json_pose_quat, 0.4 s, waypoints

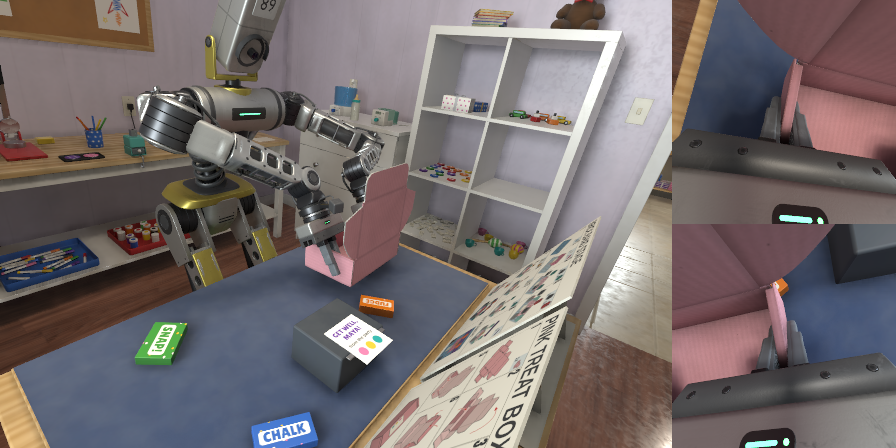R 537 -106 77, 58 -1 -82, 0 -100 1, 9. L 538 104 76, 57 0 -82, -1 -100 0, 9. Base. Camera 914 -681 494, -52 75 -41, 79 60 11
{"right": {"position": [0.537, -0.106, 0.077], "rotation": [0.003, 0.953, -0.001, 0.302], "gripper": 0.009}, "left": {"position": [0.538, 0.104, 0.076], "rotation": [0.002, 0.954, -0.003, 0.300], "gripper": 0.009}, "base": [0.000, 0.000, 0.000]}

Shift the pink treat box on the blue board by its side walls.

{"right": {"rotation": [0.002, 0.953, 0.007, 0.301], "gripper": 0.007}, "left": {"position": [0.538, 0.103, 0.077], "rotation": [-0.002, 0.954, 0.002, 0.301], "gripper": 0.007}, "base": [0.000, 0.000, 0.157]}
